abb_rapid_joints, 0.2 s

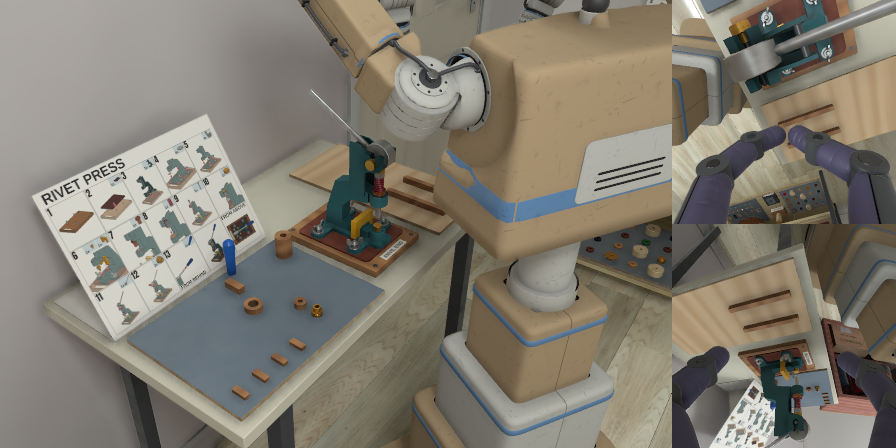R joints 112 35 -110 94 -58 33 -32, 416 -163 261, -8 45 -89, -99 -17 0, 89, tips 0 -53 146, 0 53 146. L joints 126 21 -105 114 -71 28 14, 342 145 302, 1 -6 -100, 98 18 0, 1, tips 0 11 143, 0 -6 145. Torso joints 560. Base. Camera -731 731 853, 76 -33 -56, -40 -92 0
T_ROB_R: MoveAbsJ [111.8,35.1,-110.2,94.1,-57.5,33.1,-32.3], vmax, fine, tool0;
T_ROB_R: g_MoveTo 89.5;
T_ROB_R: Set_thumb [0.0,-53.4,145.8];
T_ROB_R: Set_index [0.0,52.6,146.5];
T_ROB_L: MoveAbsJ [125.7,21.0,-104.8,113.6,-71.3,28.1,14.2], vmax, fine, tool0;
T_ROB_L: g_MoveTo 1.0;
T_ROB_L: Set_thumb [0.0,11.5,143.2];
T_ROB_L: Set_index [0.0,-6.1,145.3];
Set_torso [560.2];
Set_base [0.0,0.0,0.0];

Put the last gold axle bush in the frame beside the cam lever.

T_ROB_R: MoveAbsJ [111.7,35.1,-110.2,94.1,-57.5,33.0,-32.3], vmax, fine, tool0;
T_ROB_R: g_MoveTo 89.8;
T_ROB_R: Set_index [0.0,53.0,146.4];
T_ROB_L: MoveAbsJ [128.5,22.1,-107.9,117.4,-70.1,29.0,22.5], vmax, fine, tool0;
T_ROB_L: g_MoveTo 23.4;
T_ROB_L: Set_thumb [0.0,23.5,145.2];
T_ROB_L: Set_index [0.0,-22.1,147.3];
